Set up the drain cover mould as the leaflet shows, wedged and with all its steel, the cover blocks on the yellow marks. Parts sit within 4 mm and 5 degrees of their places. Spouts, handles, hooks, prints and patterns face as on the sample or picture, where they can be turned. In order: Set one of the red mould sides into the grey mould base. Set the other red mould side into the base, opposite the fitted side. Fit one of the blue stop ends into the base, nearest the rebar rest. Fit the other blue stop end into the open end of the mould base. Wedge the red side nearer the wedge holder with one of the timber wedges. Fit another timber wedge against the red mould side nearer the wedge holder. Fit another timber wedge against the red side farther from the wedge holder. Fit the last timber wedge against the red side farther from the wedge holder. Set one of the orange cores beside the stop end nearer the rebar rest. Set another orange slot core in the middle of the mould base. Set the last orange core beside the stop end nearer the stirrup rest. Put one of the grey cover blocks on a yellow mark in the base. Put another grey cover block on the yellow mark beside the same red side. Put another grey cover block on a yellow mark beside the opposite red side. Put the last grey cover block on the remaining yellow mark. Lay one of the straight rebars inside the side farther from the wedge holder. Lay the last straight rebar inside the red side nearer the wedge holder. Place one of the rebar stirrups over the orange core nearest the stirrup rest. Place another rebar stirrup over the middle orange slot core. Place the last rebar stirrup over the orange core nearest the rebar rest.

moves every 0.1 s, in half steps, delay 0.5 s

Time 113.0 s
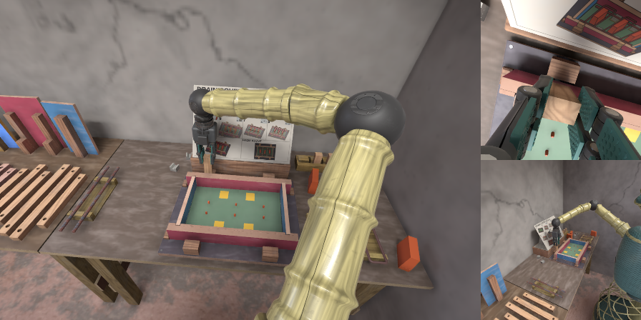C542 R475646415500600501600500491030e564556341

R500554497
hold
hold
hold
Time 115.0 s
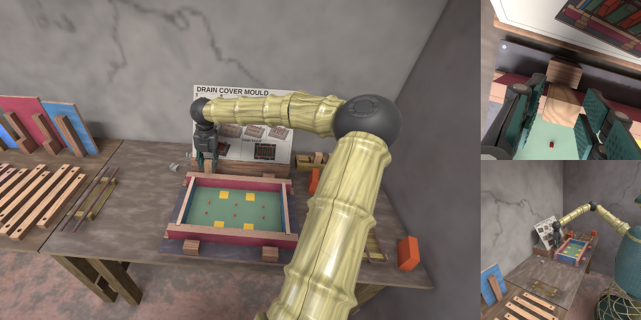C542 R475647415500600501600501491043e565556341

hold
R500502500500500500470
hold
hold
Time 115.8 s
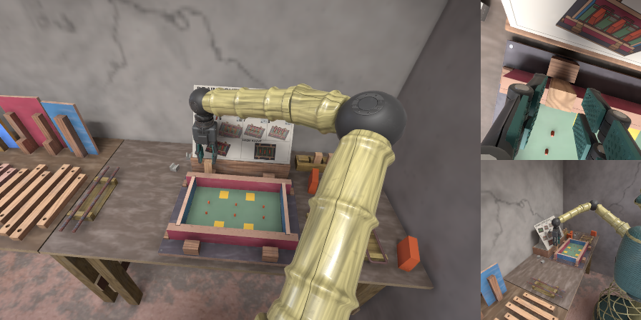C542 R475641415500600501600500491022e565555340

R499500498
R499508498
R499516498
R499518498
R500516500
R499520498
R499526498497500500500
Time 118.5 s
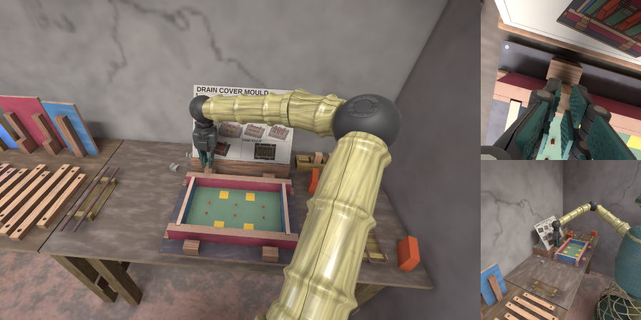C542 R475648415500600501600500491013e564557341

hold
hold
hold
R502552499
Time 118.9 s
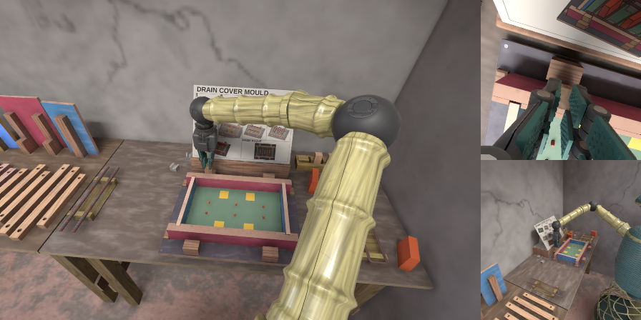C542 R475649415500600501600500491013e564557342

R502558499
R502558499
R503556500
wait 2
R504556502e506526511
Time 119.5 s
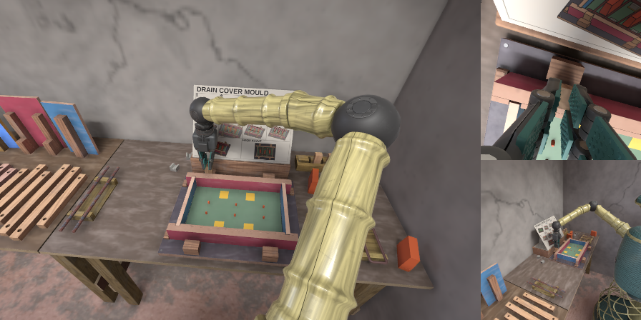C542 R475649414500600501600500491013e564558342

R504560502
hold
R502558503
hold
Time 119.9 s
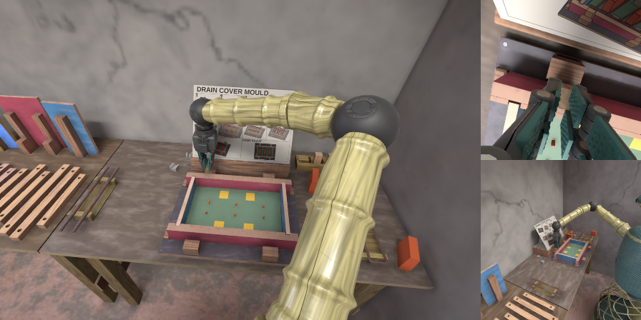C542 R475650414500600500600500491013e564558342

hold
R504532505
R504510505
R504492505e505496494
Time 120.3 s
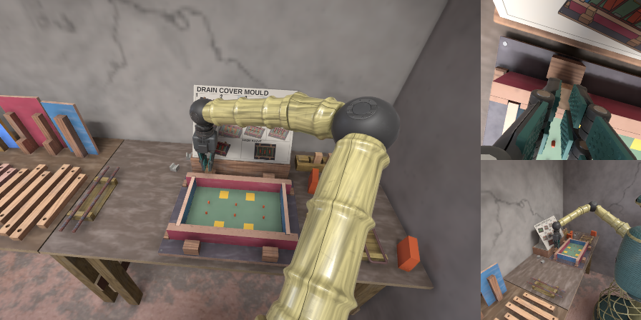C542 R475650414500600500600500491012e564559342

R502478503e505494494
R500478500
R497488500
hold
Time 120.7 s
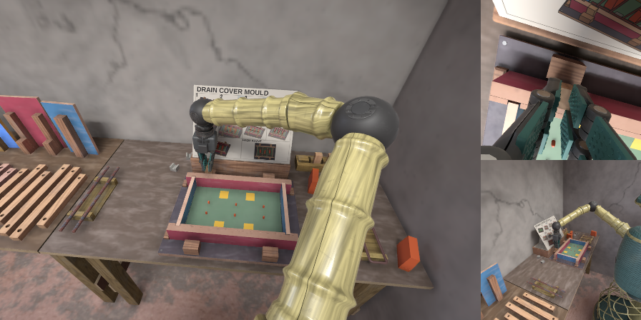C542 R475651414500600499600500491013e564558342

hold
hold
hold
R506492498500500500530
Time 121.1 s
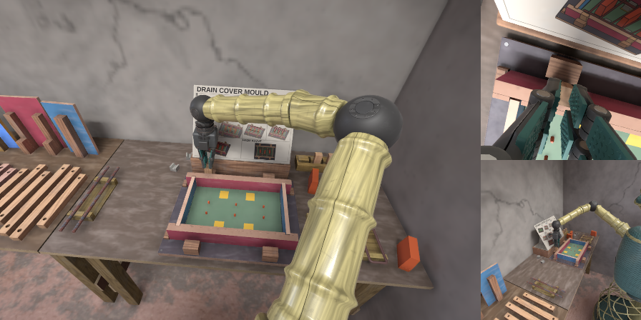C542 R475647414500600500600500491013e565557341

R519480496
R546474491
R572474489e558498464
R592480486e573506454
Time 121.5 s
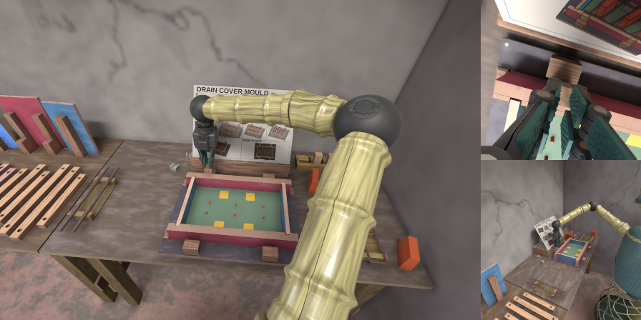C542 R475647415500600500600500491013e565557341

R602490483e577508449
R608494484e576510445
R610496482e575514443
R611500484e572518443
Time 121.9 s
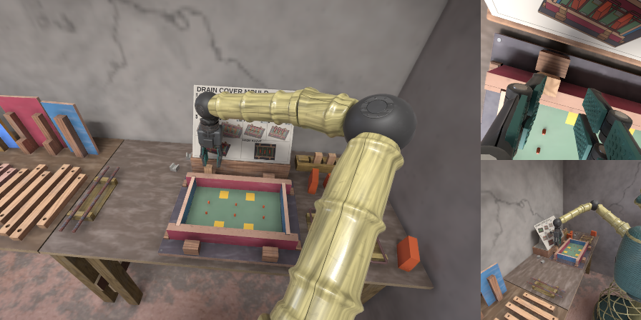C542 R487642412500600500600500491043e572555336

R610500487e566520445
R608502491e562522446
R608502496e555524451
R610500502e549522453
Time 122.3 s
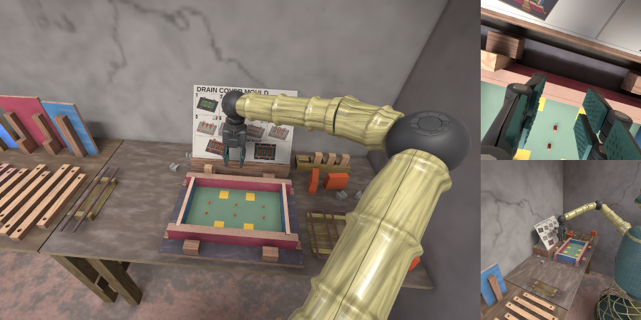C542 R510641409499600500600501491043e589558324

R610500507e543522457
R608500516e535522466
R607500525502500499500e528522474
R604500534e518518484
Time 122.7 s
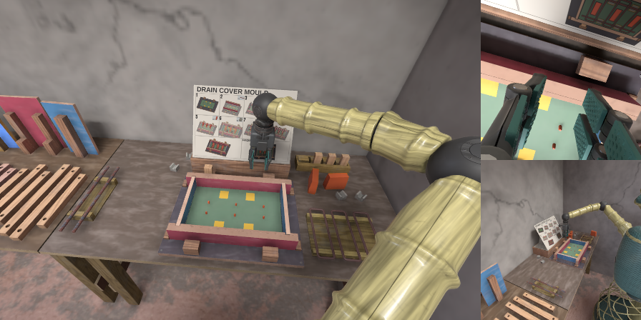C542 R534641407499600500600501491043e602563312

R601500541e509516496
R597498552e498512511
R589500561e488510524
R583500570e479510538
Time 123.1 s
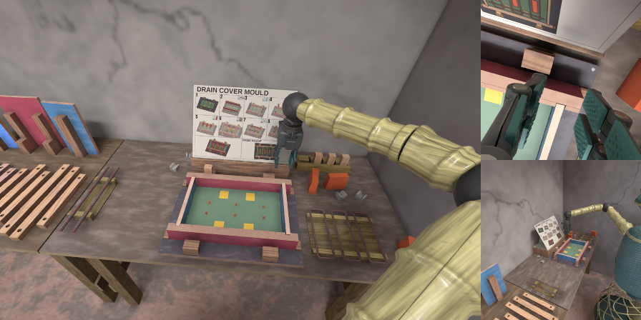C542 R555641410499600500600501491043e610568304

R575502576e471512547
R570506575e465514554
R562514569e466518551
R547520555e473520543
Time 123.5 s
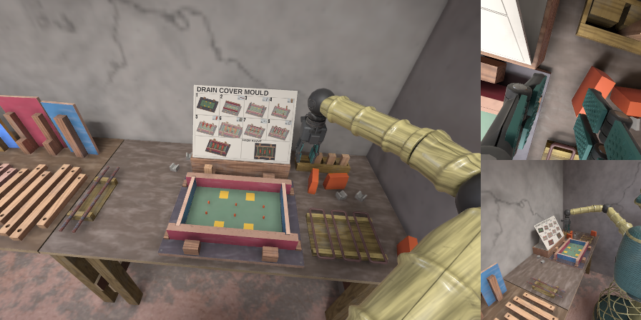C542 R578641423499600500600501491043e611571306

R530526540
R514524522
R504518509
R500508503
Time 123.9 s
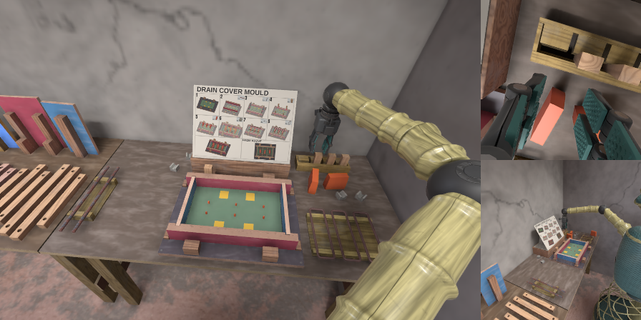C542 R593643437499600500600501491043e604574317

hold
hold
hold
hold
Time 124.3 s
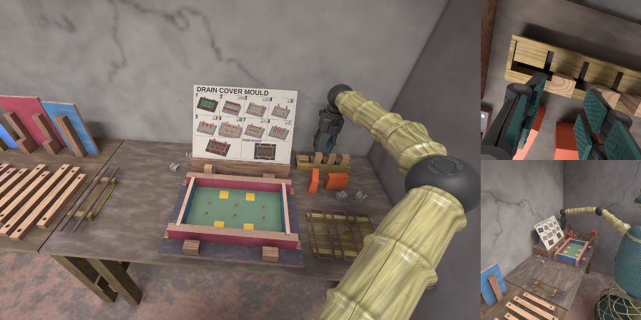C542 R597648441499600500600501491043e601578322

hold
R497506502
R498514504
R498522504
R497528502
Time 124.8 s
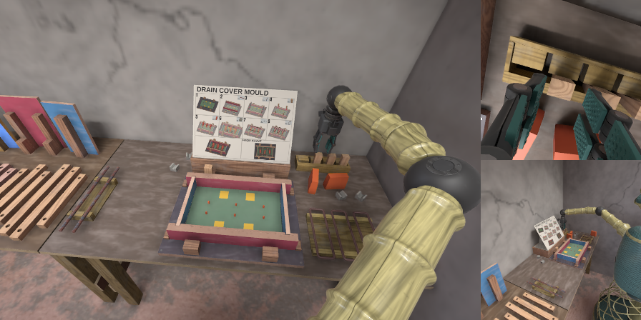C542 R597648442500600500600500491043e601578322

R498536501
R500542500
R500532500
R499518498
Re504508499
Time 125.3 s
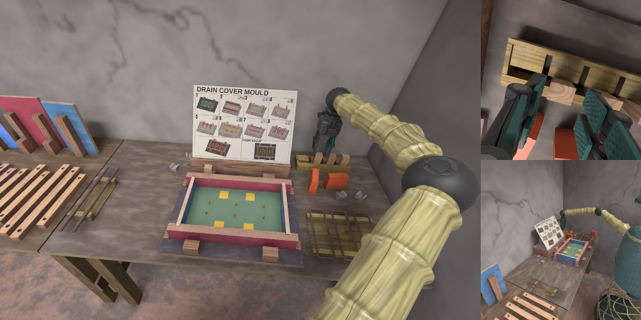C542 R596652442500600500600500491043e601579323

hold
hold
R497498500502500499476
hold
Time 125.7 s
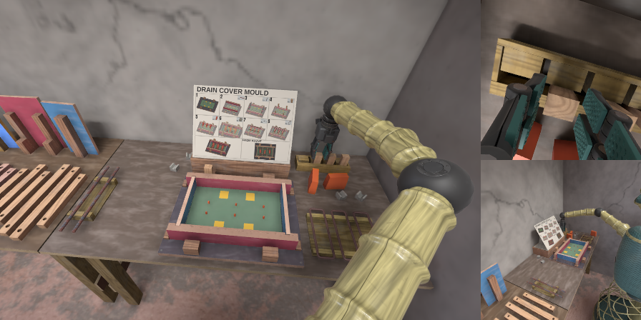C542 R597659443500600500600500491043e601581324

hold
hold
hold
hold
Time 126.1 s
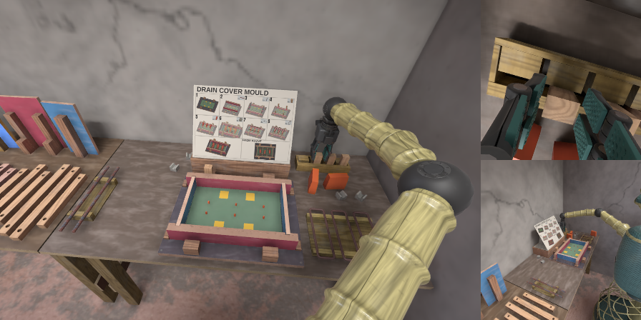C542 R597660443500600501600500491042e601582323

R498486501
R500472500
R499446498
R496426495
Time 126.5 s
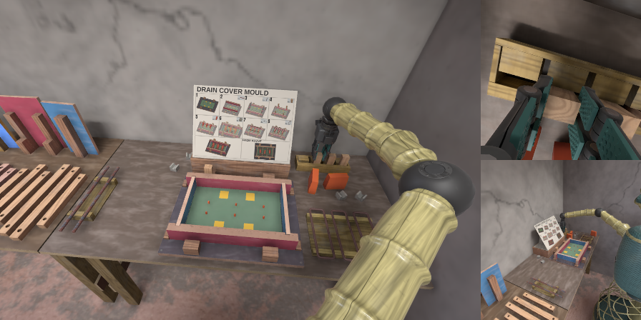C542 R596659442500600501600500491030e601582323

R490412487e502468483
R481412472e511466472
R468428451e523468458
R455448434498500501500e532472446
R444474422e538482441
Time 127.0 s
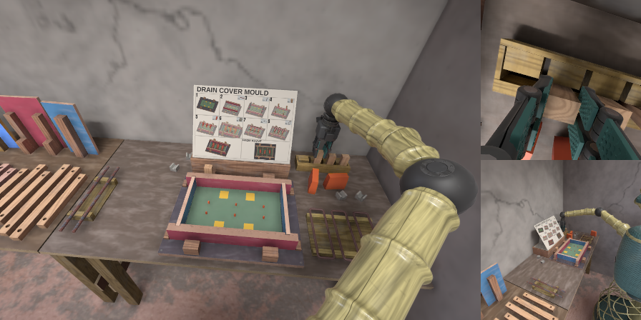C542 R596652442500600501600500491030e601577322

R437490420e537488442
R429500426e528492454
R419500436e517492467
R407500447e507490482
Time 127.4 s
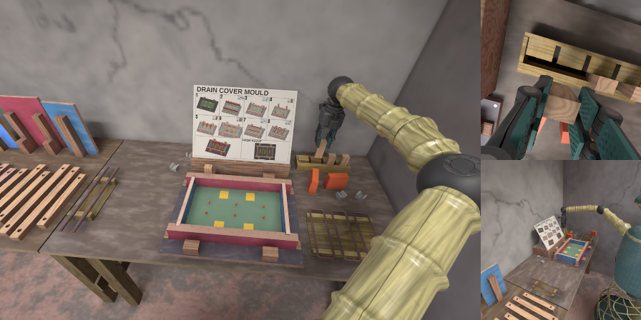C542 R592635435501600502600499491030e606571313

R401500459e494486499
R398500474e484482515
R397502483e477482525
R404504490e473484528
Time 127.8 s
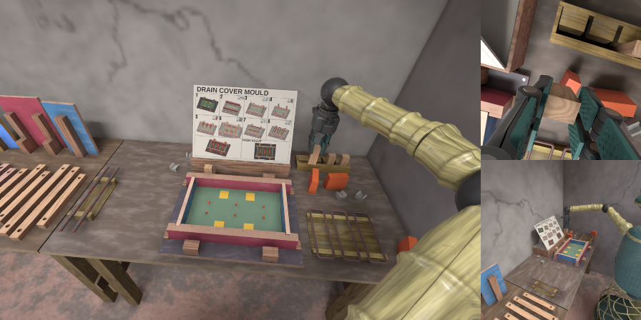C542 R575633418501600502600500491030e612568302

R414506492e473486528
R432510493e478490524
R446512495e483494520
R469514499
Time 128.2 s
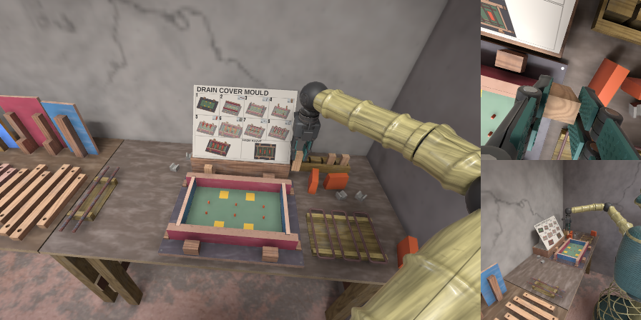C542 R557633411501600501600499491030e609565304

R484512499
R494508499
hold
hold
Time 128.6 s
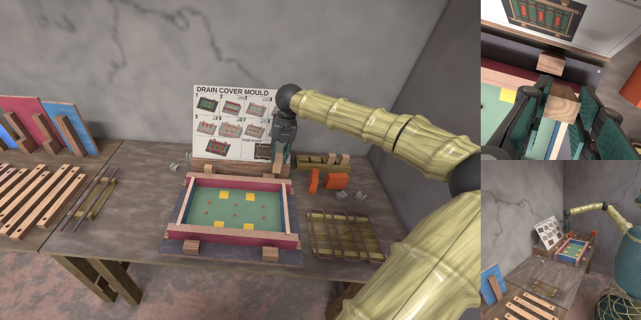C542 R540635410500600501600500491030e604562309

hold
R500506500
R500516500502500499500
R499530498
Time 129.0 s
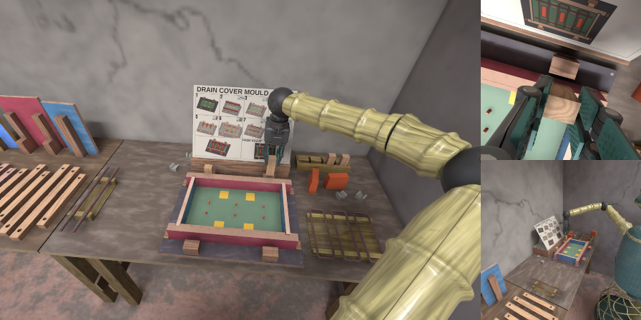C542 R537637410500600501600500491030e604562310

R499540498
R499542498
R499538498e505518504
R499534496e507520502
R500530497
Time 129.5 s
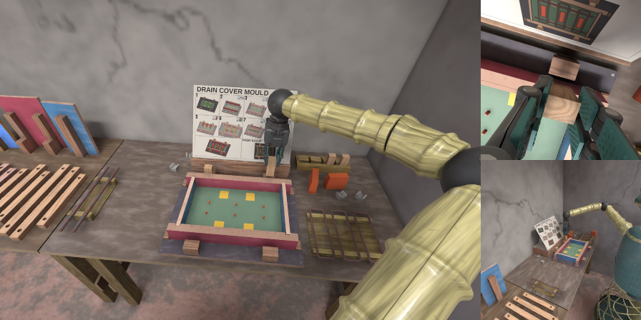C542 R537640410500600502600500491030e604563311

R499518498
hold
hold
hold
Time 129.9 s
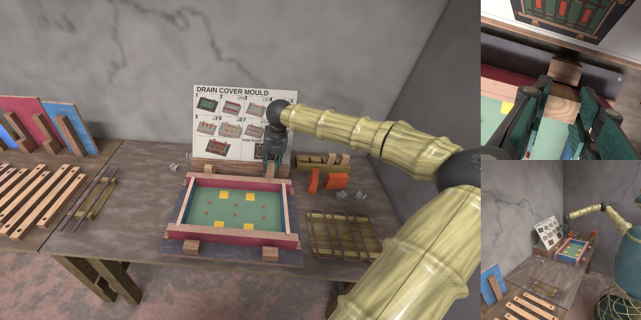C542 R537649409500600502600500491030e604567312

R499502498500500500500
R499500498500500500513
hold
hold
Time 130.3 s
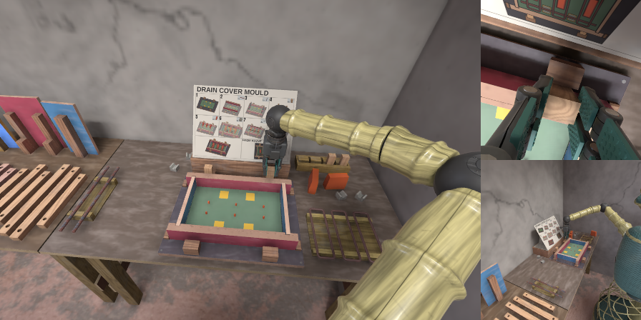C542 R537651409500600502600500491030e605567312

hold
hold
R498498501
hold
hold
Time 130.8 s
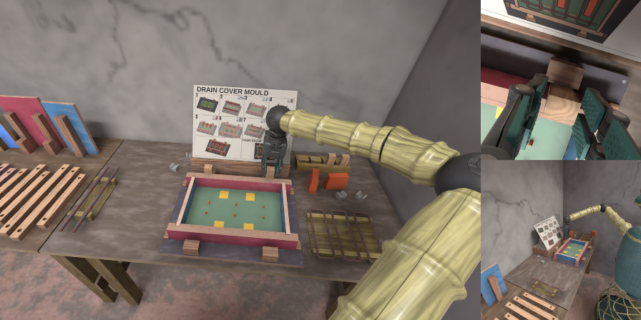C542 R537651409500600502600500491043e605567312

hold
R500490500
R500480500
R498472501497500500500
R497470500496500501500
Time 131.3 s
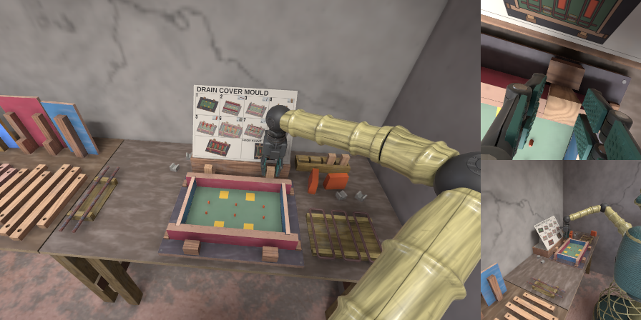C542 R537651409500600502600500491043e604567312

R498476501
R500484500
hold
hold
R498500501500500500470
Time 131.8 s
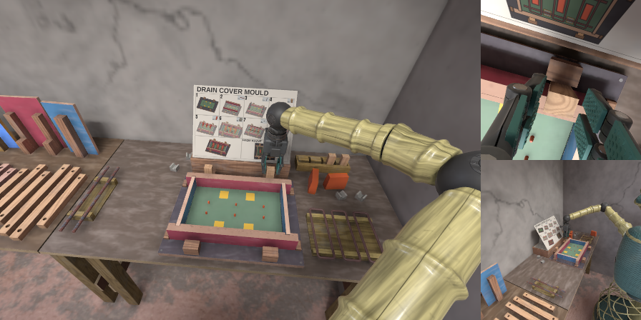C542 R537646410500600501600500491043e604565312

R500498500
hold
hold
hold
